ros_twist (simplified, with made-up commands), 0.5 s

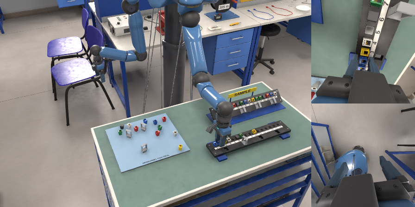R 271 -400 -7, 0 0 -100, -42 -91 0, 94. L 462 626 50, 0 0 -100, 57 83 0, 32. Base. Camera 1506 953 1148, -64 -45 -62, -56 83 -3

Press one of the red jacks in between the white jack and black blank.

right_twist: {linear: {x: 0.000, y: 0.000, z: 0.000}, angular: {x: 0.00, y: 0.00, z: 0.00}}
right_gripper: {position: 0.094}
left_twist: {linear: {x: 0.005, y: -0.012, z: 0.048}, angular: {x: -0.01, y: -0.01, z: -0.07}}
left_gripper: {position: 0.032}
cmd_vel: {linear: {x: 0.000, y: 0.000}, angular: {z: 0.000}}
